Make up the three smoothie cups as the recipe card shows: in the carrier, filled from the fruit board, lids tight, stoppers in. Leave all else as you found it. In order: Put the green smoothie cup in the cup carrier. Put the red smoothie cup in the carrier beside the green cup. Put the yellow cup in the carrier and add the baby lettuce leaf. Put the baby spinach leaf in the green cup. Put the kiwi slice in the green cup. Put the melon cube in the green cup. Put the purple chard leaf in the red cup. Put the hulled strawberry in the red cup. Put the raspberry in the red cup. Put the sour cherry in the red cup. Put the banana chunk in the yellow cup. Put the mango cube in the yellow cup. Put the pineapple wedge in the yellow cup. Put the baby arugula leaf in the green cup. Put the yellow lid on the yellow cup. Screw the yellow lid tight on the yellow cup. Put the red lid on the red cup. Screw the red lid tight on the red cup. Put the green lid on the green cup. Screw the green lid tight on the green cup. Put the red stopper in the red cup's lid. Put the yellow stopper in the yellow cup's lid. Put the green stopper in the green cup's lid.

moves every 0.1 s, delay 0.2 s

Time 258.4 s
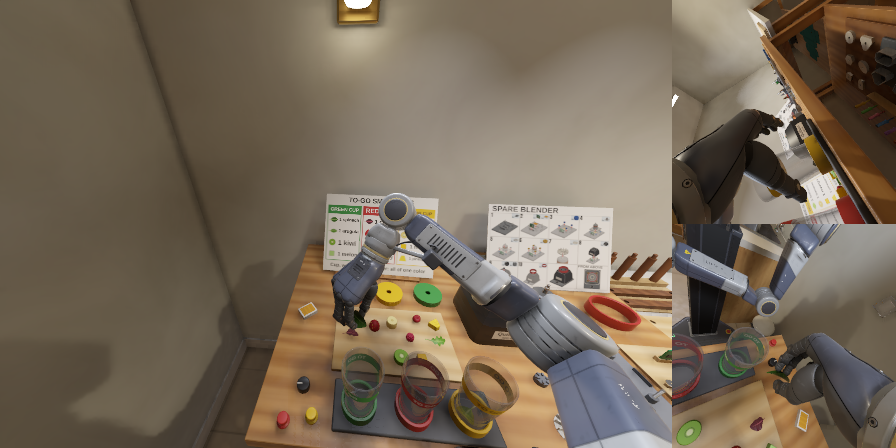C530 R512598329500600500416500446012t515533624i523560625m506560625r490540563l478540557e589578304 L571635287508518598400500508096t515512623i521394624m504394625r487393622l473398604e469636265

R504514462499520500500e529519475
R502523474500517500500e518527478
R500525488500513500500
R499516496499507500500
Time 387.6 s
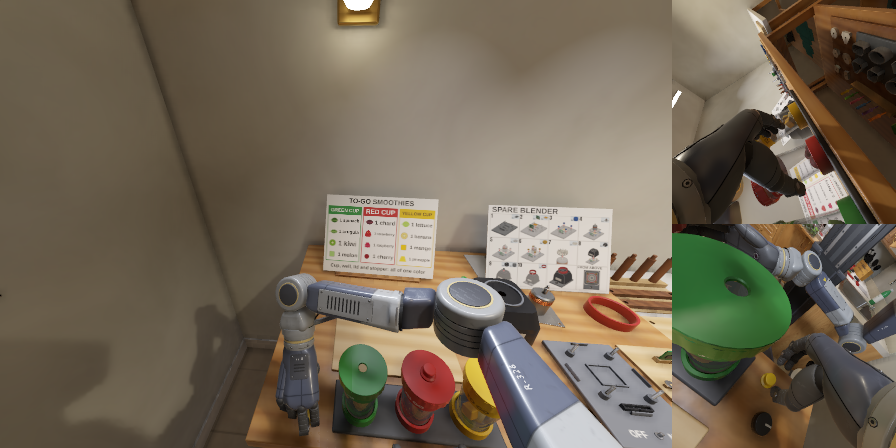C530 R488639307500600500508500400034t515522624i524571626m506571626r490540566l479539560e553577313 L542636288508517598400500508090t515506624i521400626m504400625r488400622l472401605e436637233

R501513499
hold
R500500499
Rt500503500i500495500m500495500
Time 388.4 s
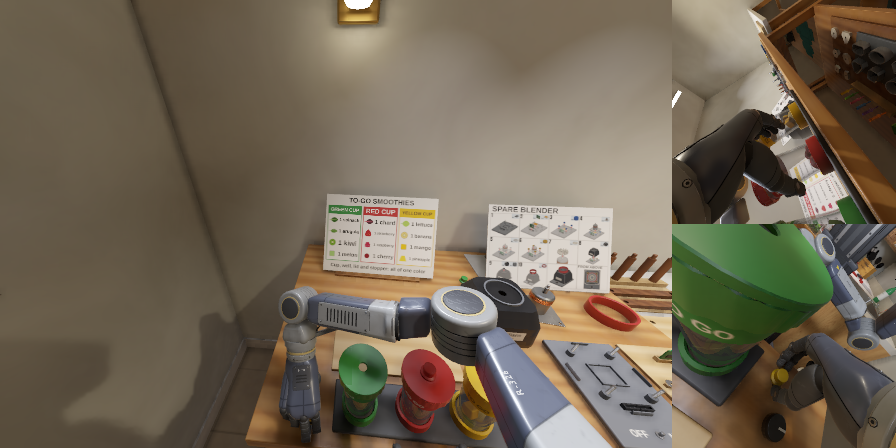C530 R489646307500600500508500400021t515528624i524564626m506565626r490540566l479539560e553579312 L542635288508517598400500508090t515506624i521400626m504400625r488400622l472401605e436637233

Rt500502501i500496501m500496501
Rt500503500i500496500m500496500l501500500
Ri500499500m500499500r501500500
Rt500505499i500498499m500497499r501500499
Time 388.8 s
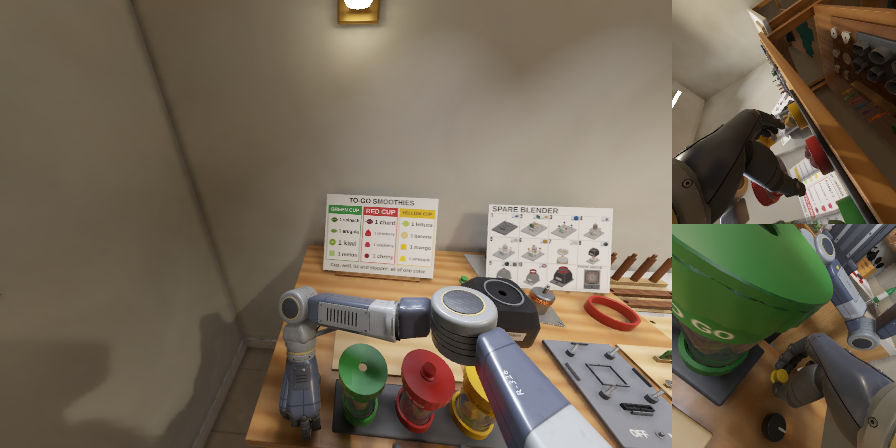C530 R489646307500600500508500400018t515529625i524561626m506562626r489540566l478539559e553579312 L542635288508517598400500508090t515506624i521400626m504400625r488400622l472401605e436637233

Rt501510498i499496499m500495498r500500497l500500498
R500498499t501510497i499496498r500500497l501500497
R500487499500502500500t501510497i499495498m500493497r500500497
R500473499500504500500r500500497l501501497
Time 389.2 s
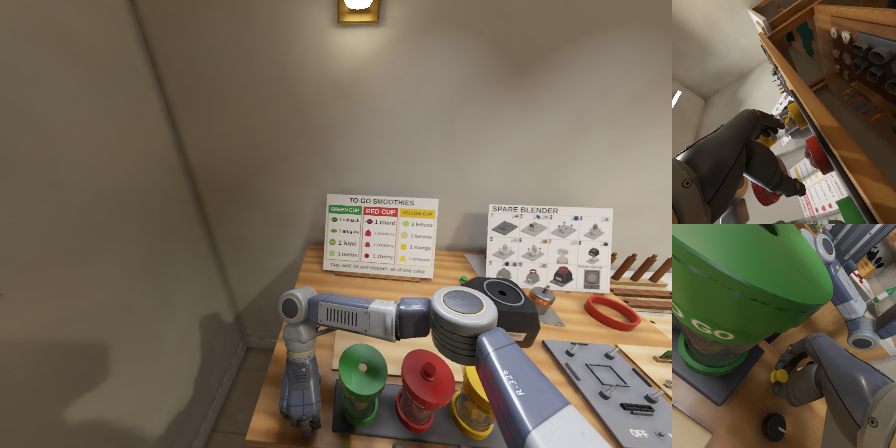C530 R488646307500600500508500400015t515531624i524560625m506562626r490540564l479539557e553579312 L542635288508517598400500508090t515506624i521400626m504400625r488400622l472401605e436637233

R501459499500506500500r500500497e510480503
R502450499500509500500i499495499r500500497l500500498e513474503
R504447499500512500500r500500497l500500498e518476501
R507447499500513500500e520478500
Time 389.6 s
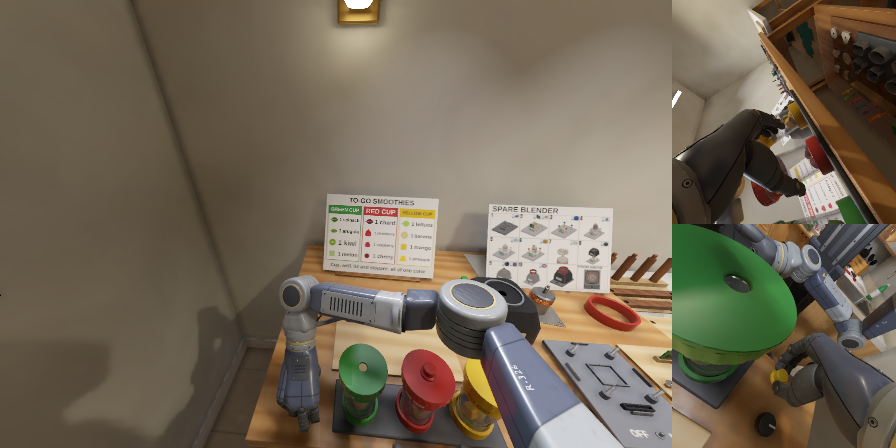C530 R489629307500600500499500400015t515531624i524560625m506562626r490540560l479540554e557570313 L542635288508518598400500508090t515506624i521400626m504400625r488400622l472401605e437638233

R512448499500513500500e522475498
R516450499500514500500r500501498l500501498e525475496
R522452499500516500500e534478492
R530457499499517500500e538481489 L500499499
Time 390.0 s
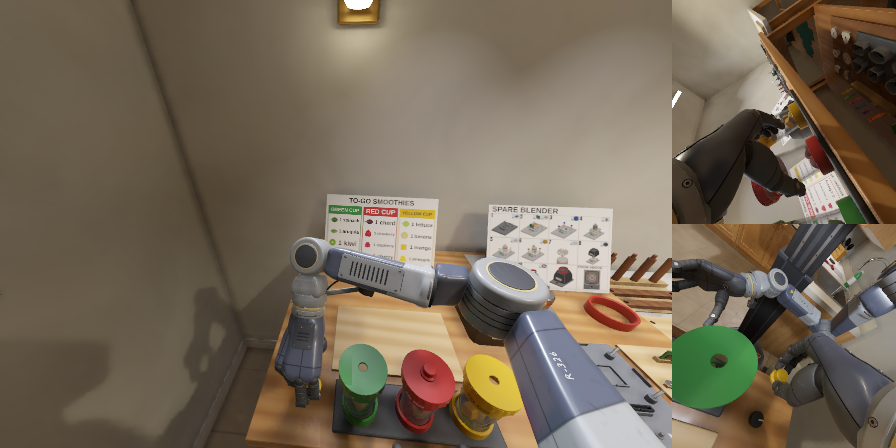C530 R493609308500600501481501402015t515531624i524560625m506562626r490540559l479540553e568560312 L542635288508517598400500508090t515506624i521400626m504400625r488400622l472401605e436638233

R538465499499518500500r499501499l500501499e547485483
R544474499500518500500e550489478
R549484499500518499500e551494473
R552494499499517499500t500509498m500492497r500502499l500501500e552499467
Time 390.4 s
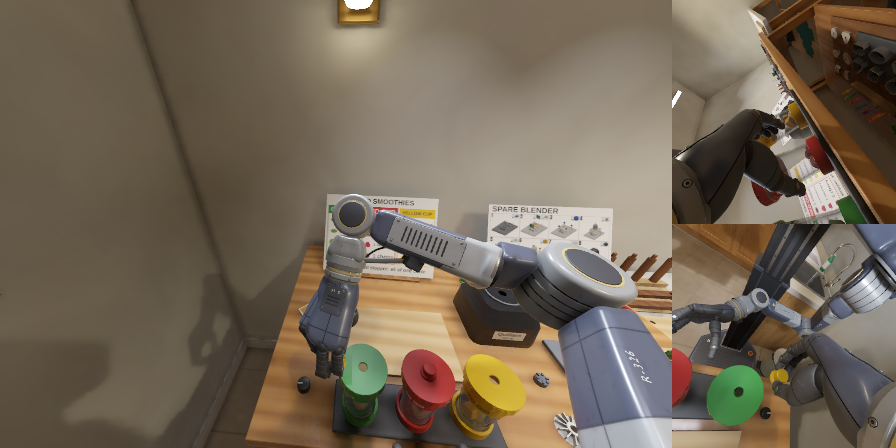C530 R510590308500600500452500412015t515531624i524560625m506562626r490541557l478541551e588553305 L542635288508517598400500508090t515506624i521400626m504400625r488400622l472401605e436637233

R552502499499515500500e547505465
R552508500500513500500e543508462
R552511500500512499500e538511461
R551512500500512499500e533511460
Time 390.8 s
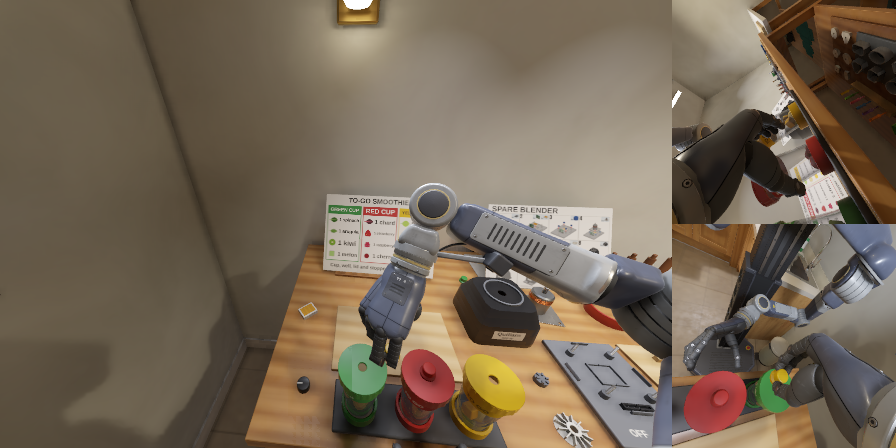C530 R530589308500600500435500424015t515530624i523560625m506562626r490543556l478542551e609554289 L542635288508518598400500508090t515506624i521400626m504400625r488400622l472401605e436637233

R550511500500511500500e527510461
R551512499500511500500e523509460
R551512499500511499500e520510460
R548511500500511499500t501510497i500497499e514509466
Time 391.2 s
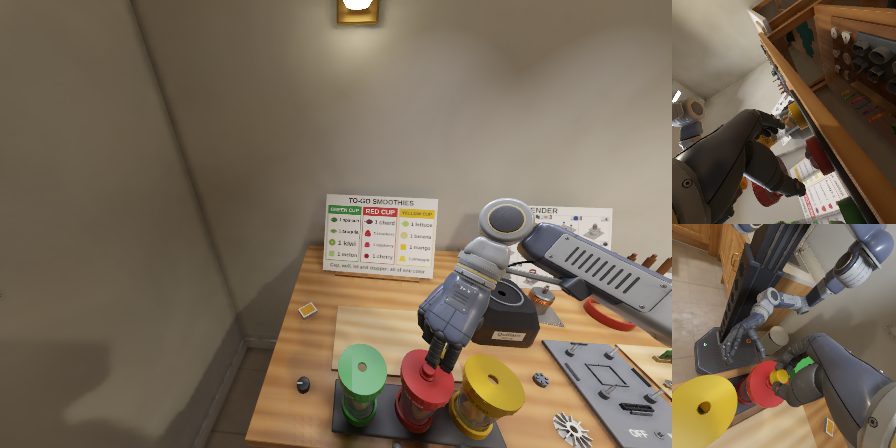C530 R556596308499600500421500439015t515530624i523560625m506561626r490543556l478542551e622559271 L542635288508517598400500508090t515506624i521400626m504400625r488400622l472401605e436637233

R535513500499509499500e509510476
R521513500500507499500e505507484
R509507499
R501502499
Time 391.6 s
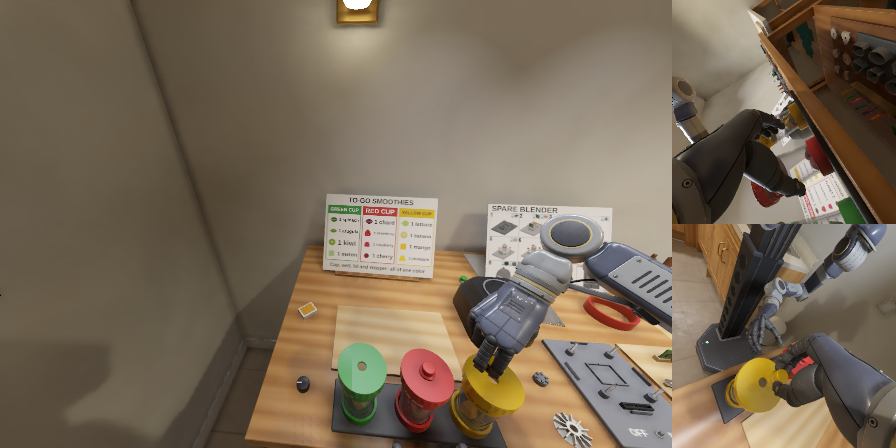C530 R573601309500600500413500451015t515531624i524560625m506562626r490543556l478542551e627563259 L542635288508518598400500508090t515506624i521400626m504400625r488400622l472401605e436637233

R498499499500500500500
hold
Rt502513497i499495499m499490495
R497502497t503522493i498490497m499486493r500500501l501499501
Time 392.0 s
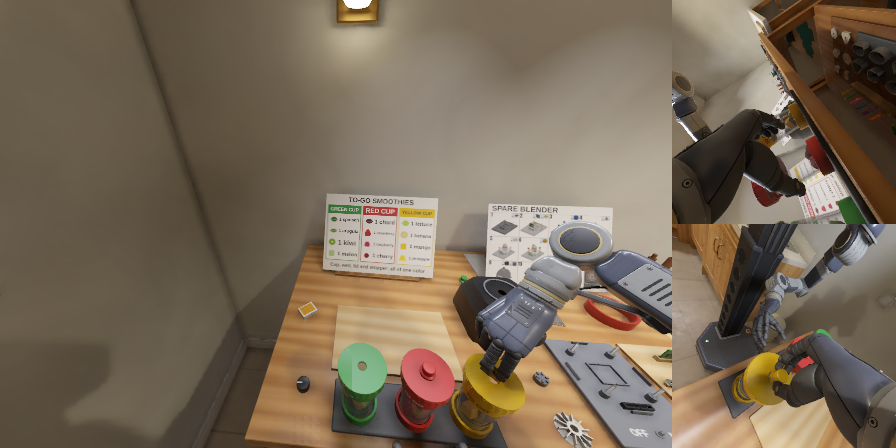C530 R574602309500600500412500452015t515531624i524560625m506562626r490543556l478542551e627563258 L542635288508518598400500508090t515506624i521400626m504400625r488400622l472401605e436637233

R496504495t504530488i497486495m499482490
R497506496t503529488
R498507498t502526490i498487495m499483491r500500499
R498508499t502523492i498489496m499484492l500501499
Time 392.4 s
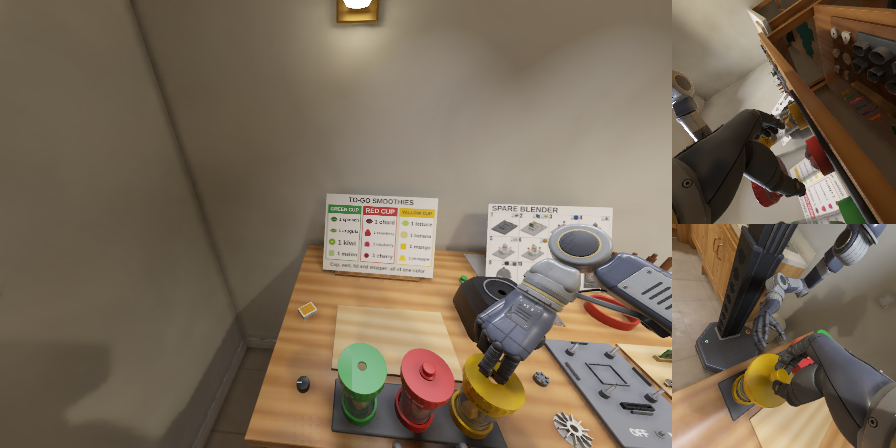C530 R573603308500600500412500452013t516532624i524560625m506562626r490543557l478541552e627564257 L542635288508518598400500508090t515506624i521400626m504400625r488400622l472401605e436638233

R499509499t502520493i498490497m499485493
R500511499t502517494i498492497m500487493
R500514499t502515495i499493498m500488494
R500515500i499492497m500490496
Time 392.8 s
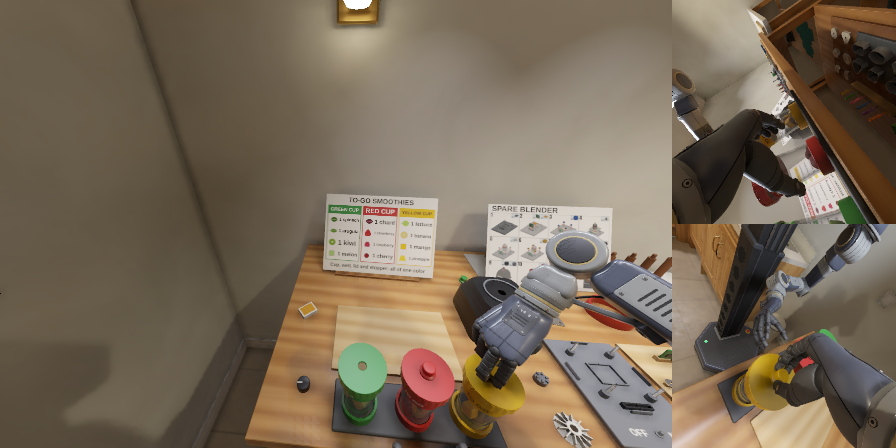C530 R573605308500600500412500452013t515532624i524559625m506562626r490543556l478542551e628566258 L542635288508517598400500508090t515506624i521400626m504400625r488400622l472401605e436638233

R500515500t502523493i498490497m500488496
Rt504534486i497486494m499483493e500503499
Rt504535485i497485494
Rt504536485m499483492
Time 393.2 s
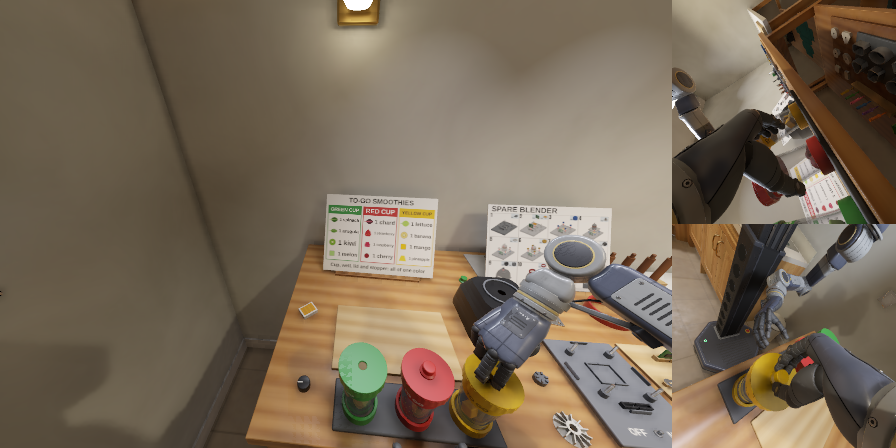C530 R573607308499600501412500452014t515530624i524557625m506561625r490543556l478542551e628567258 L542635289508517598400500508090t515506624i521400626m504400625r488400622l472401605e437638234

hold
hold
R500506500t504532487i496488495m500484493 L495499490
R500499500t502524492i497491496m500488495 L487499481
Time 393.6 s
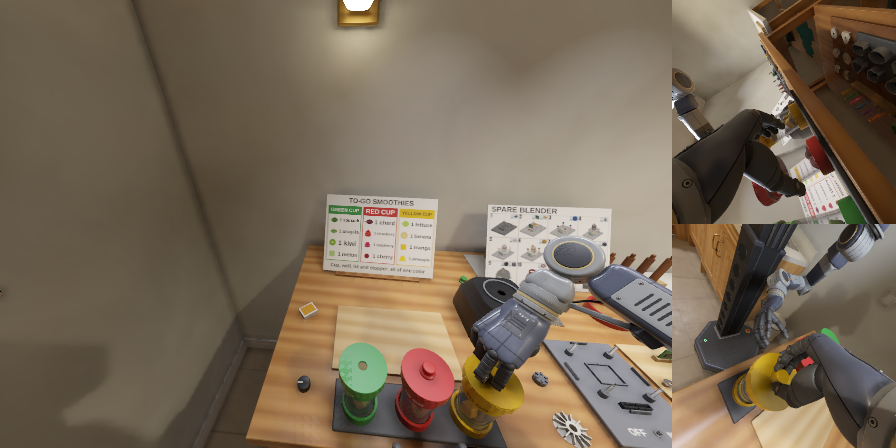C530 R573607308500600501412500452013t515530624i525557624m505561625r490543556l478542551e628567258 L542635289508517598400500508090t515506624i521400626m504400625r488400622l472401605e437638234

R500498500t501508498i499496499m500496498 L471500486
R499497499500501500500t500498500i501499500m500500499 L458499495
R498491499500506499500t500497500i501501500m500501499 L458499499
R498485499500512499500t500496499i500502499m500503499e502489491 L468499501
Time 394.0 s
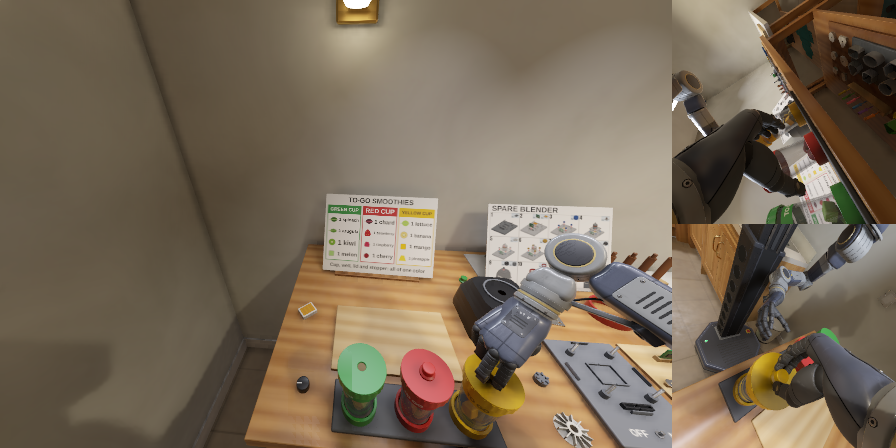C530 R573606308500600500412499453015t515530624i525559625m506562625r490543556l478542551e627567257 L530635283508518598400500509090t515506624i521400626m504400625r488400622l472401605e424630222

R501484500500519500500t500496500i500504499m500504500e504489481 L483500501
R504488500500525500500i500507500m500504500r500499504l500498503e505493473
R507492501500528500500t500490501i500515501m500511501l500499503e504496471
R509495503501529500500t500483500i499521501m500519500r500498507l501498506e503497469
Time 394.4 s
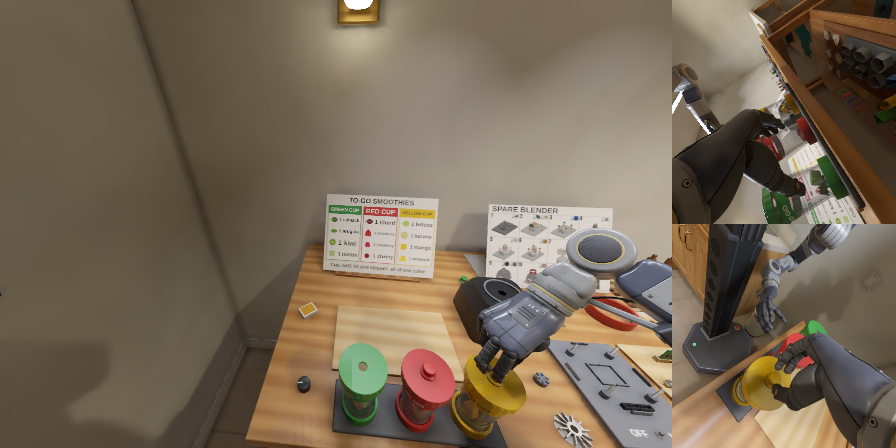C530 R574600308500600499402500479024t515525624i525562624m506565625r490543556l478542551e629563250 L522635283509517598400500509090t515506624i521400626m504400625r488400622l472401605e416625218

R511498503501529500500t500476500i499526500m500525500l500499504e501497470 L499500499
R512501504500528500500t501474500i499527500m501527500r500500503l500500503e500497472
R513502505500528500500t501477499i499523499m501523500r500500502l500500502e499497473
R514502505500528499500r500500502e498494473
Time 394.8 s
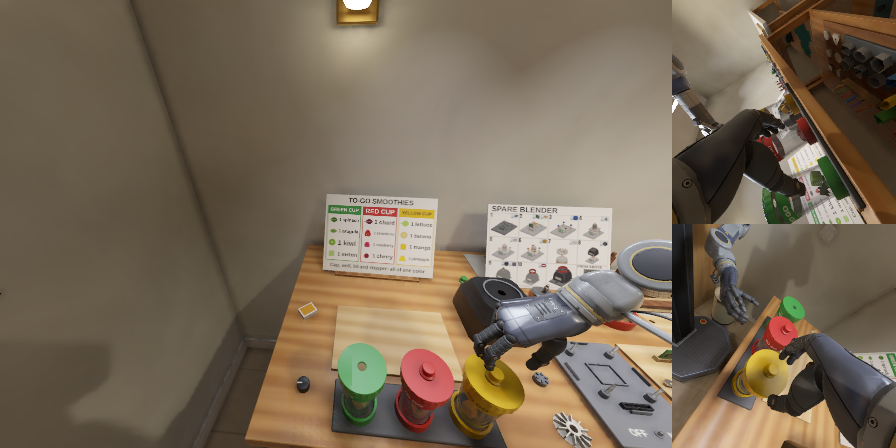C530 R579600310500600500403500523075t515501625i524592626m506592626r490541563l478540557e630561237 L522635284508517598400500508090t515506624i521400626m504400625r488400622l472401605e416625219

R514502504500528499500e497494474
R513502504501528500500i500501500r500500502l500500501e495491476
R513502505501528500500m500501500
R514501505500528500500
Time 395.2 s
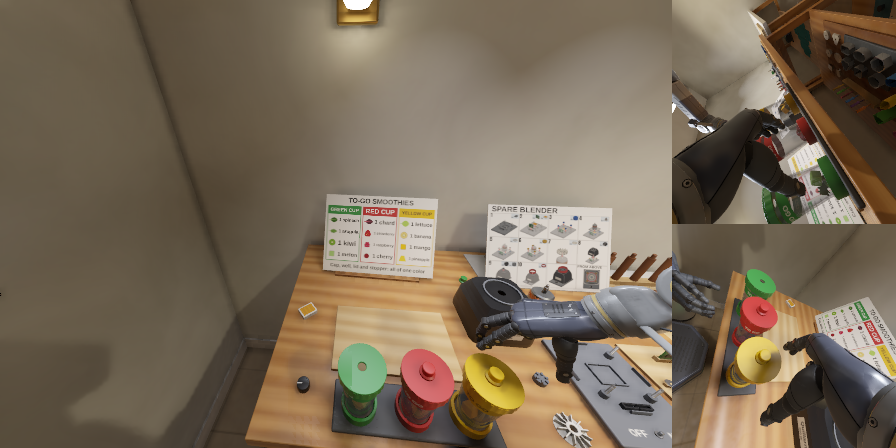C530 R585601312500600500421500562096t516488623i523605624m507606625r490541565l478540558e628558226 L522635284508517598400500508090t515506624i521400626m504400625r488400622l472401605e416625219

R514501505500529500500l501499501
R512502504500527499500e493479487
R507501502500516499500e496486492
Re499496497
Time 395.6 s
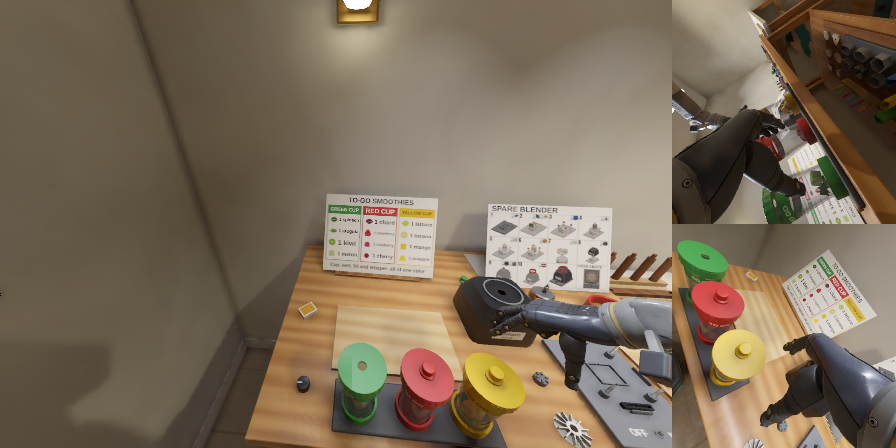C530 R592601315500600499454500589096t516487623i523604625m507606625r490541566l479539560e626551218 L522635284508517598400500508090t515506624i521400626m504400625r488400622l472401605e416625219

hold
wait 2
R498499500
R497499500 L498500500
hold
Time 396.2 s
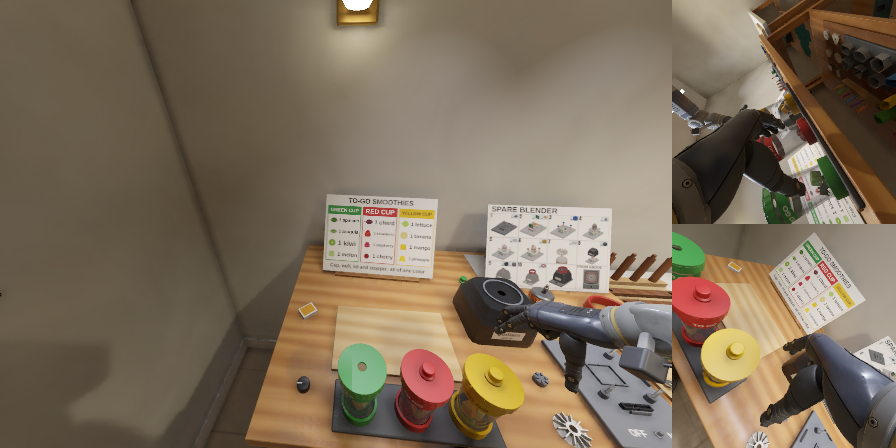C530 R593602315500600499458500591096t516487623i523604625m507606626r490541566l479539560e625550218 L522635284508517598400500508090t515506624i521400626m504400625r488400622l472401605e416625219

hold
hold
hold
Re502511501
Re504521502
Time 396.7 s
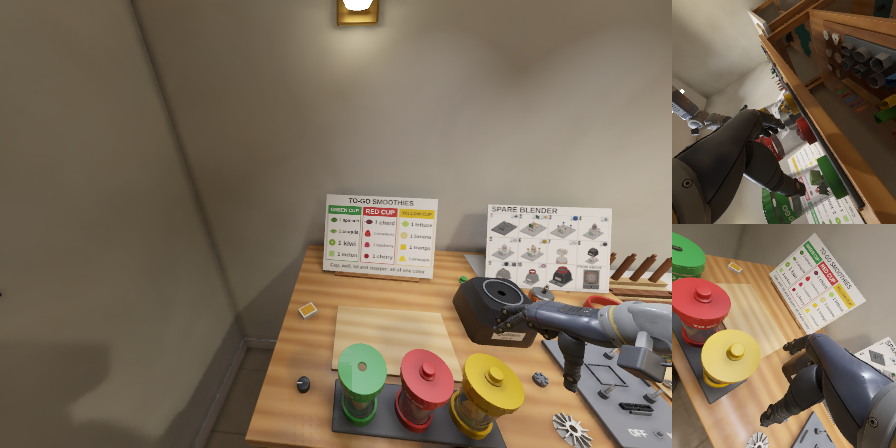C530 R592602315500600499458501591096t516487623i523604625m507606626r490541566l479539560e625550218 L522636284508517598400500508090t515506624i521400626m504400625r488400622l472401605e416625219

Re504521502
hold
hold
hold
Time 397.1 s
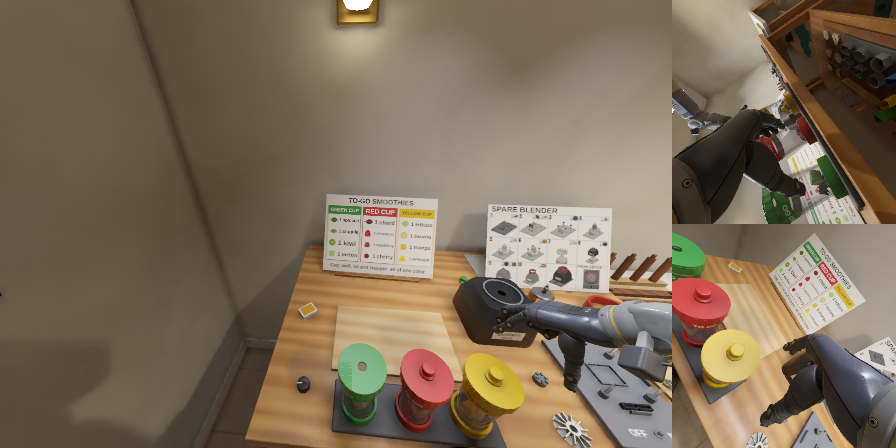C530 R592602315500600499458500591096t516487623i523604625m507606625r490541566l479539560e627558219 L522636284508517598400500508090t515506624i521400626m504400625r488400622l472401605e416625219

hold
B499497506
B497490516
L500500499 B495481528
B493474539
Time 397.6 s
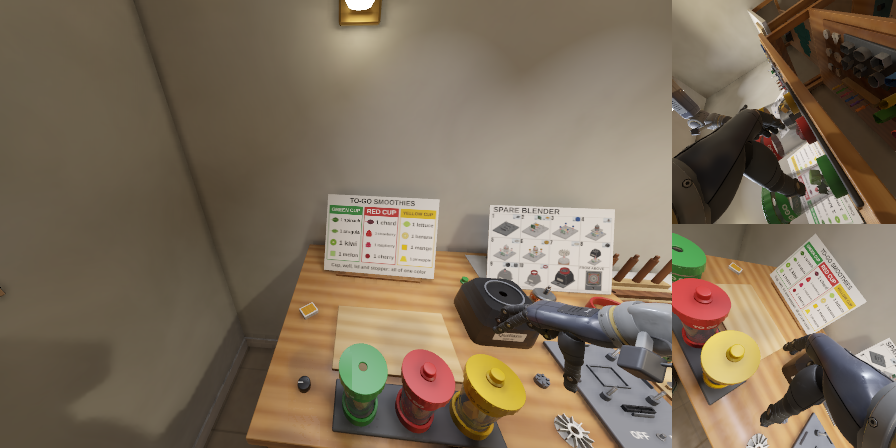C530 R593602315500600499458501591096t516487623i523604625m507606626r490541566l479539560e627557217 L522636284508518598400500508090t515506624i521400626m504400625r488400622l472401605e416625220

B491468549
B489462558
B489457565
B489453571
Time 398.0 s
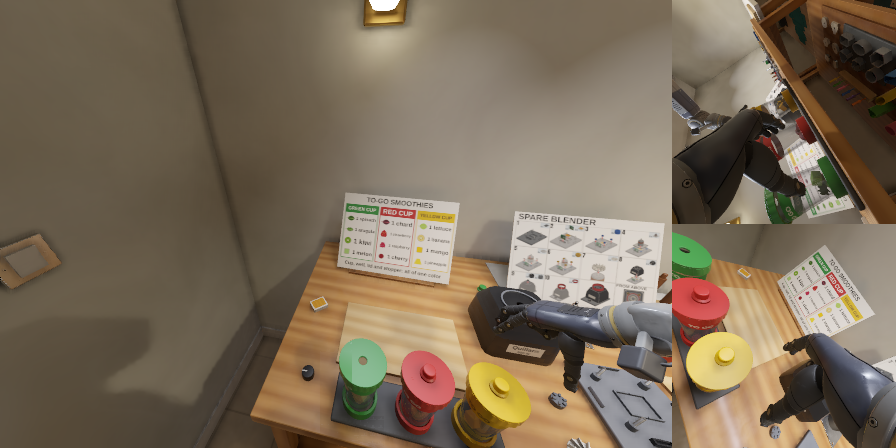C530 R592602315500600499458501591096t516487623i523604625m507606626r490541566l479539560e627557219 L522636284508517598400500508090t515506624i521400626m504400625r488400622l472401605e416625219

B489451574
B488451575
B488451575
B488453572
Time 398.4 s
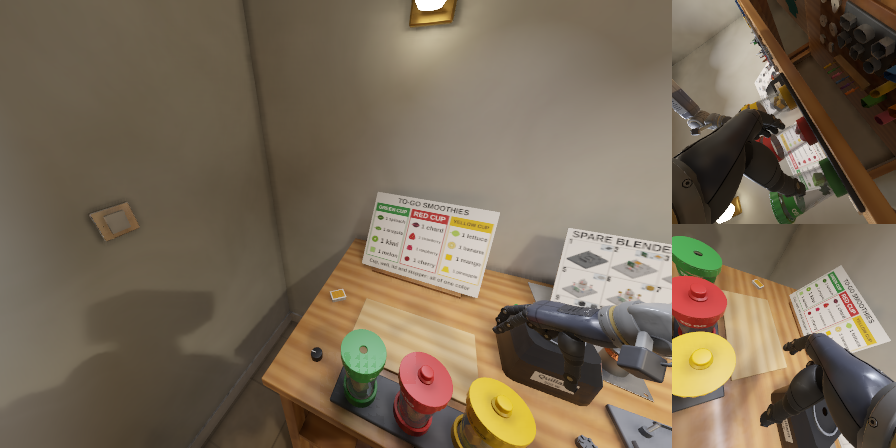C530 R592602315500600499458500591096t516487623i523604625m507606626r490541566l479539560e627557219 L522636284508517598400500508090t515506624i521400626m504400625r488400622l472401605e416625219

B489456568
B490460561
B491465553
B493472544
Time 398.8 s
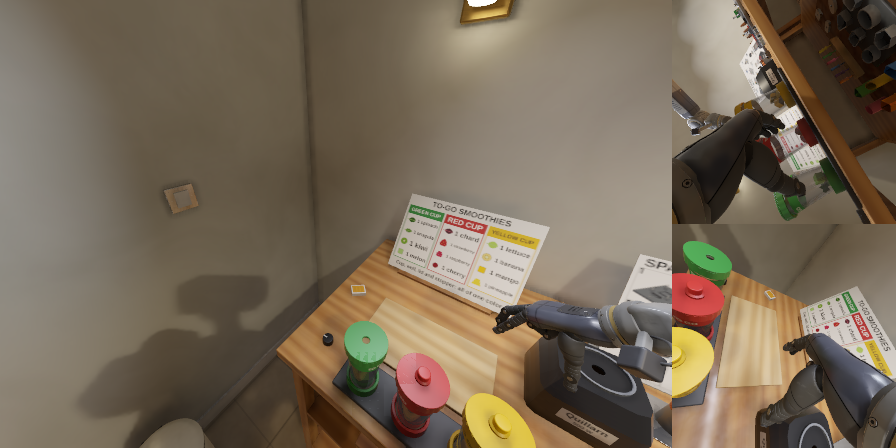C530 R592602315500600499458500591096t516487623i523604625m507606626r490541566l479539560e626557220 L522636284508517598400500508090t515506624i521400626m504400625r488400622l472401605e415625219

B494479533
B496486521
R497499500 B498494510
hold
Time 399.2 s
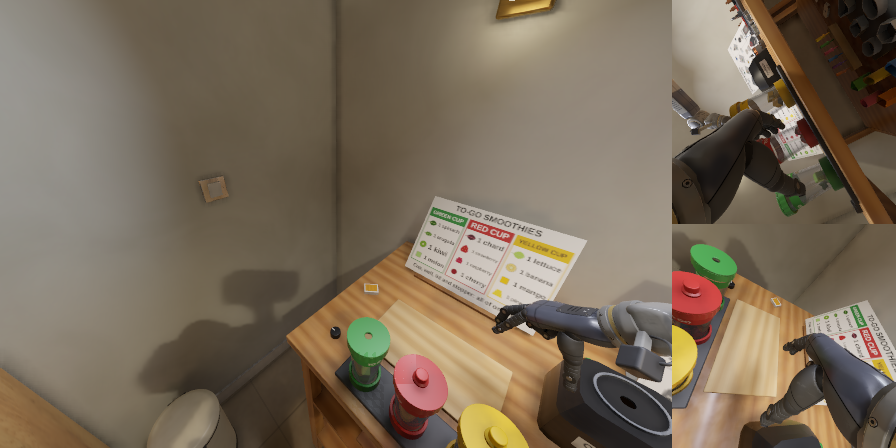C530 R592602315500600499458501591096t516487623i523604625m507606625r490541566l479539560e626557219 L521636284508517598400500508090t515506624i521400626m504400625r488400622l472401605e415625219

hold
hold
hold
hold
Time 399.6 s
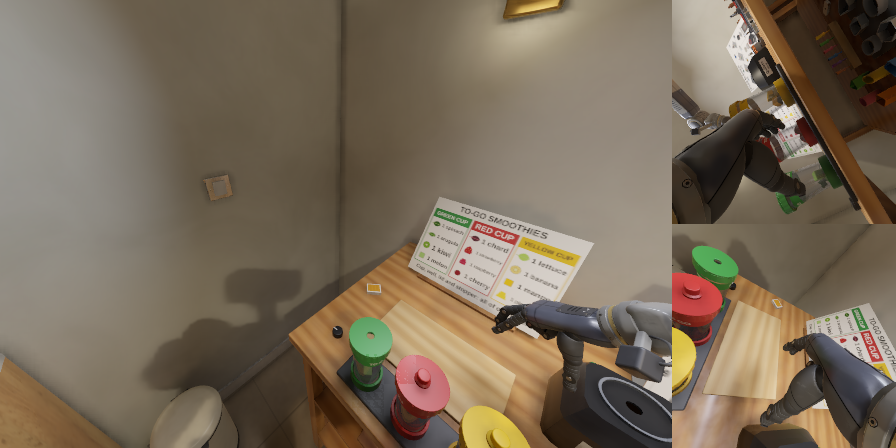C530 R592602315500600499458501591096t516487623i523604625m507606626r490541566l479539560e627557219 L522636284508517598400500508090t515506624i521400626m504400625r488400622l472401605e416625219

hold
hold
hold
hold
hold
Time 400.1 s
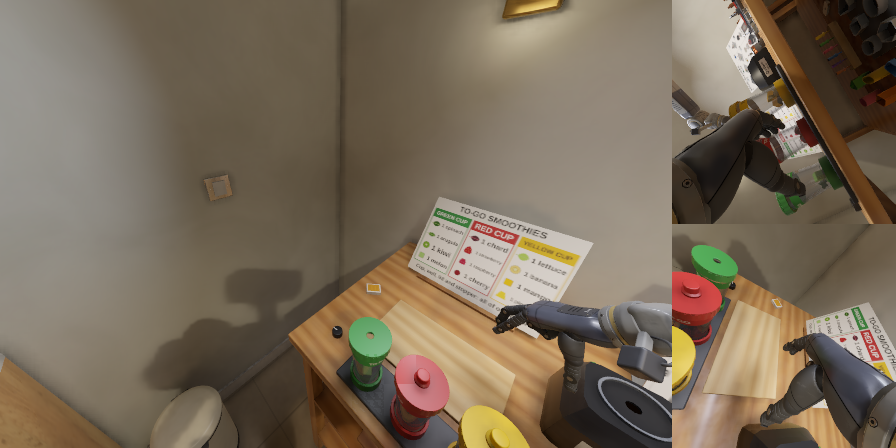C530 R592602315500600499458500591096t516487623i523604625m507606626r490541566l479539560e627557219 L522636284508517598400500508090t515506624i521400626m504400625r488400622l472401605e416625219

hold
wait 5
R512501501500503500500t499509502i500496501m500496500
R527503503500507500500t499517502i500488501m500488500
R539505505500510500500e499505494
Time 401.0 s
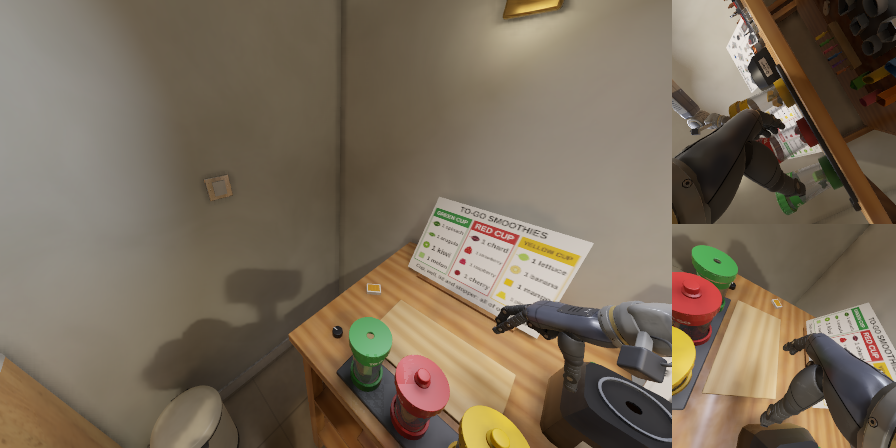C530 R595602316500600499460501592096t515489623i523603625m507606625r490541566l479539560e627558219 L522636284508517598400500508090t515506624i521400626m504400625r488400622l472401605e416625219

R546506507500511500500t500511500m500489500e499502497
R549506508501511499500t500509500i500494499m500488500e500504500 Le500500500
R550504508501511499500t500510500i500491500m500488500e501504502
R549504509500512499500t500511500i500490500m500488500e502502506
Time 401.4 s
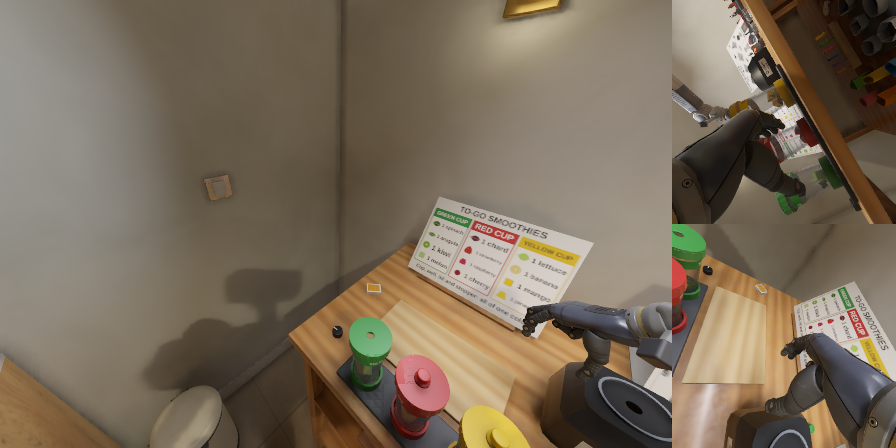C530 R611604318500600499473500596072t515505625i523592626m507593626r490541566l479539560e626559217 L522635284508518598400500508090t515506624i521400626m504400625r488400622l472401605e416625219

R548504510500512499500t500509500i500490500m500488500e503503510
R546502510500509499500t500509500i500490500m500489500e504505514
R543502510500505500500t500502500i500490500m500494500e504506516
R540502511t500503500i500494500m500496500e504504520
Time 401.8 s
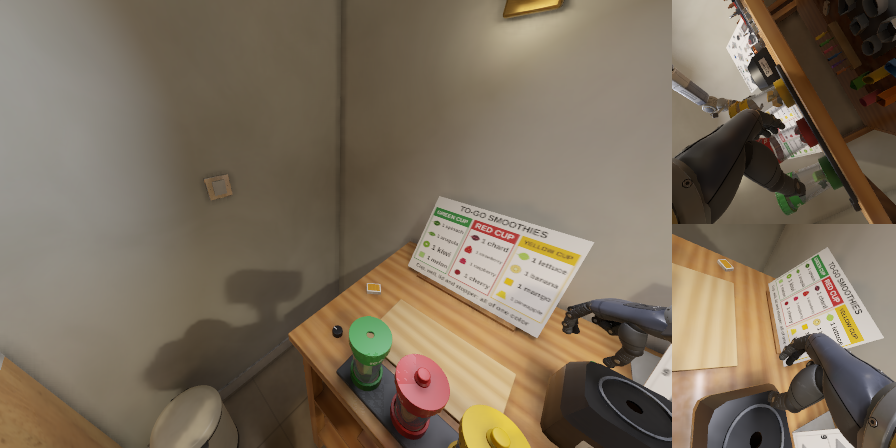C530 R636607323500600500491500600043t515518625i523578626m506575626r490541566l479539560e628562222 L522636284508517598400500508090t515506624i521400626m504400625r488400622l472401605e416625219

R538502512t500503499i500497499m500497499
R536509512t501516496i500493498m500492497r500500498l500500498
R532518511501500499500t500502500i500499500m499500500r500499500l500501500
R525528509m500502501l500500501e501514519
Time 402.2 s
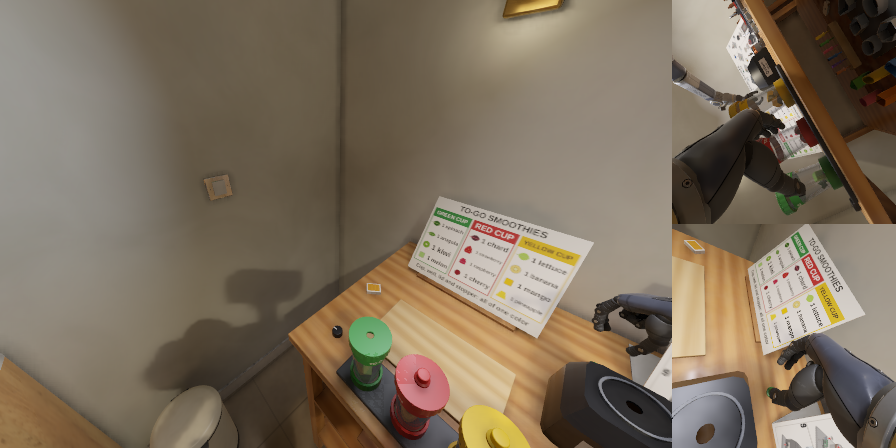C530 R652608328499600499493500600034t515522624i523571625m506571625r490541566l479539560e629565232 L522635284508517598400500508090t515506624i521400626m504400625r488400622l472401605e416625219

R517535506r500500501l500500501
R510538503t500497500
R505539501
R501535500
